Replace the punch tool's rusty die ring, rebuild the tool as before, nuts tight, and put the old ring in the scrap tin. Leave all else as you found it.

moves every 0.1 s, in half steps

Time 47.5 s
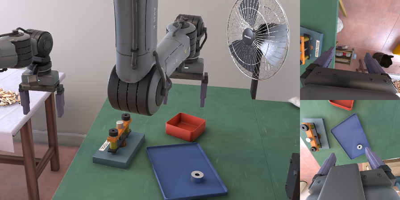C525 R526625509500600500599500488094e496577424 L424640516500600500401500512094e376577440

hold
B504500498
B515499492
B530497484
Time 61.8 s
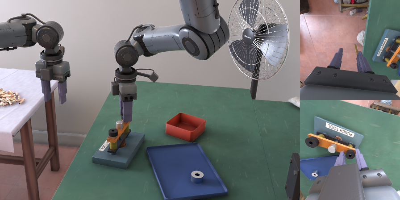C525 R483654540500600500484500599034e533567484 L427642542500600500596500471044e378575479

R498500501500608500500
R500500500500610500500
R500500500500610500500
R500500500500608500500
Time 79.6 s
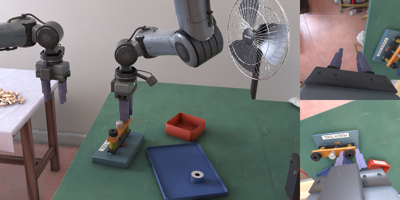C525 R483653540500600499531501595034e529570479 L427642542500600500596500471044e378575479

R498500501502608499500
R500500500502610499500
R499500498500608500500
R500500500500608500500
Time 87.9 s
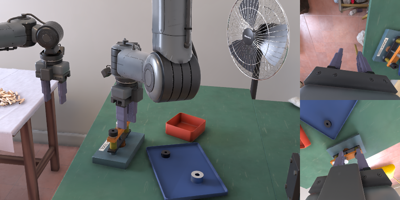C525 R484646515499600500440500420040e512574432 L427642542500600500596500471044e378575479

R450492493502600499500e508506524
R457500493500588500500e493506523
R468508494498564501500e481504515
R486512498500538500500e479502509
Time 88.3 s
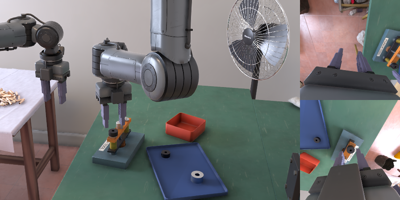C525 R476647514500600500406500466040e511575436 L426642542500600500596500471044e378575479

R497510500500518500500e485500504
Re494500502
hold
hold
hold
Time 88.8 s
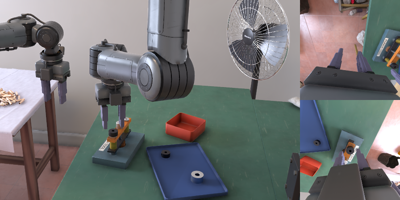C525 R476647514500600500404500471040e509575436 L427642542500600500596500471044e379575478

R500510500
R500520500
R500526500
R500526500
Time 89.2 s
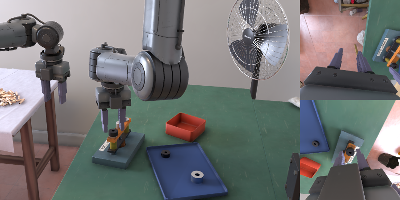C525 R476651514499600500404499470040e505575435 L427642542500600500596500471044e379575478

R499520498
R499512498
hold
hold
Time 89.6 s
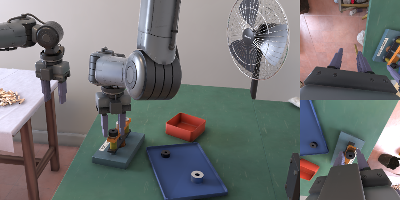C525 R476654514499600500404499470040e503575435 L427642542500600500596500471044e379575478

R500500500500500500477
hold
hold
hold
hold
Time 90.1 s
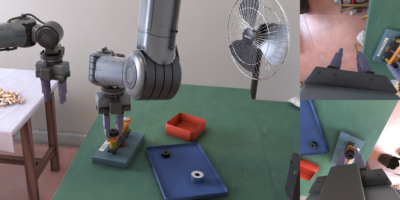C525 R475654514499600500405499470027e503575435 L427642542500600500596500471044e379575478

hold
hold
hold
R501500502500454500500
R501500502502416499500
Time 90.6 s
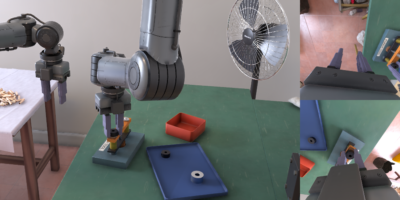C525 R475654514499600500414499450027e504575435 L427642542500600500596500471044e379575478

R501500502502436499500
hold
hold
hold
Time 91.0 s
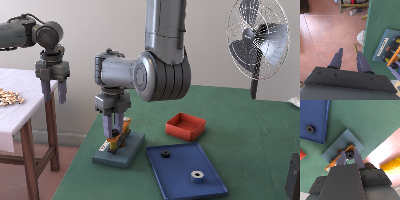C525 R475654514499600500425499434027e508575435 L427642542500600500596500471044e379575478

R501500502502452499500
R501500502502406499500
R501500502502392499500
R501500502502390499500
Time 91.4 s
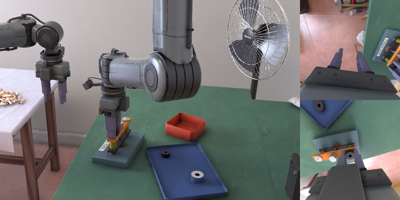C525 R475654514500600500480500402027e512575435 L427642542500600500596500471044e379575478

R501500502502390499500e538498514
R501500502502390499500
R501500502502388499500
R501500502501388502500
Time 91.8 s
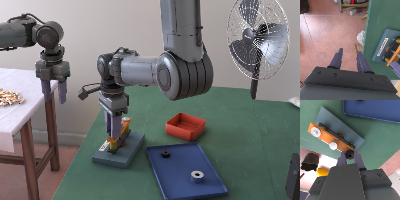C525 R475654514500600499560500420027e519575438 L427642542500600500596500471044e378575479

R501500502501388502500
R501500502503388500500e531500534
R501500502503390500500
R501500502501390502500
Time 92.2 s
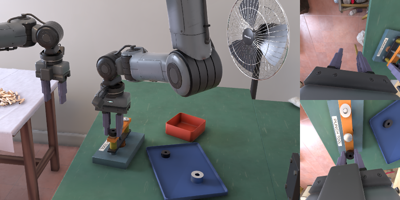C525 R475654514500600500600500490027e524575445 L427642542500600500596500471044e378575479

R501500502501390502500
R501500502501388502500e538492557
R501500502501388502500
R501500502501388502500
